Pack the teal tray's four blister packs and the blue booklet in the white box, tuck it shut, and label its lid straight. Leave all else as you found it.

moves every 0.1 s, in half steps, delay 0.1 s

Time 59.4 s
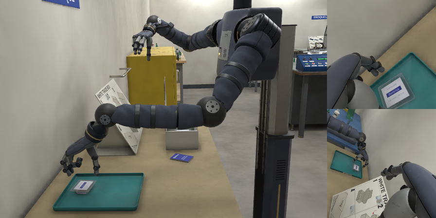C514 R477526611486594468463465414096t515488623i523606624m506606625r490540566l478539559e539519703 L430609482500600500598500483075t515498624i524409626m507408626r490460566l479461560e533560476

L504546500
L508524498500498502500
L516512497
L518508497
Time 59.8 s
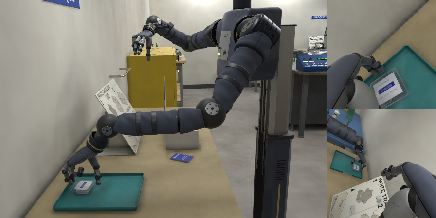C514 R477527611486594468463466414096t515488623i523606624m506606625r490540566l478539559e539519703 L432617482500600500599500483076t515499624i524408626m507408626r490460566l479461560e535562477

L514508497
L510510498
L498508500m500499500
L488504503
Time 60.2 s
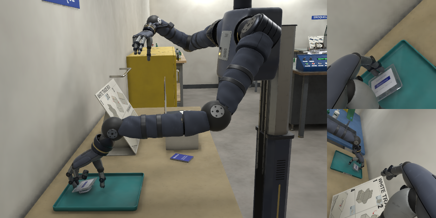C514 R477526611486594468463465414096t515488623i523606624m506606625r490540566l478539559e539519703 L434619482500600500599500483076t515499624i524408626m507408626r490460566l479461560e536563477

L490502504
hold
L500500498
hold
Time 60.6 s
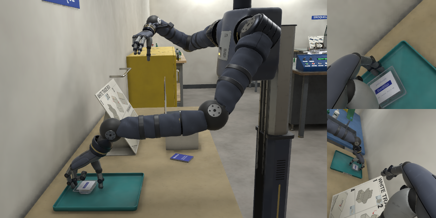C514 R477527611486594468463465414096t515488623i523606624m506606625r490540566l478539559e539519703 L433620482500600500599500483076t515499624i524408626m507407626r490460566l479461560e535563478

Lt500496500i500502500m500504500
Lt500495500i500508500
Lt500495500i500503500m500505500
Lt500496500i500503500m500505500
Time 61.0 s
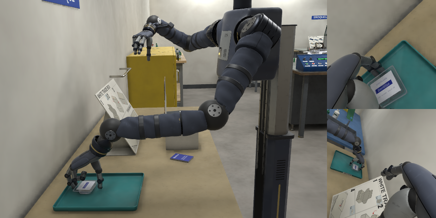C514 R477527611486594468463465414096t515488623i523606624m506606625r490540566l478539559e539519703 L433620482500600500599500483068t515495624i524413626m506411626r490460566l479461560e535563478

Lt499500500i500499500m500500499
Lt500495500i500502499m500502499r500500499l500500499
Lt500497500m500502500
Li500499500
Lt500494500i500502501m500504500r500500498l500499498
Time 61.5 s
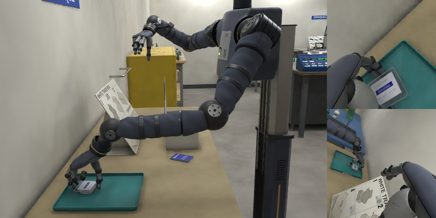C514 R477527611486594468463465414096t515488623i523606624m506606625r490540566l478539559e539519703 L433620482500600500599500483062t515491624i524414625m506414625r490460566l479461559e535563478

Lt500493500r500500497l500500497
L500496500t500493500i500503500m500504500r500500497l501500497
L500482500r500500497l501499498
L502460502r500500497l501499498
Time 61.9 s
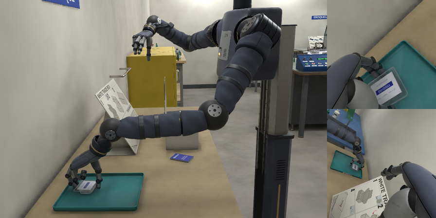C514 R477527611486594468463465414096t515488623i523606624m506606625r490540566l478539559e539519703 L433619482500600500599500483061t515490625i524414626m506415626r490460562l479461556e535563477

L510434506500504500500m500505499r500500497l500500498
L523420511500510500500
L551438526500520500500r500499498l500499498
L580464542500530498500
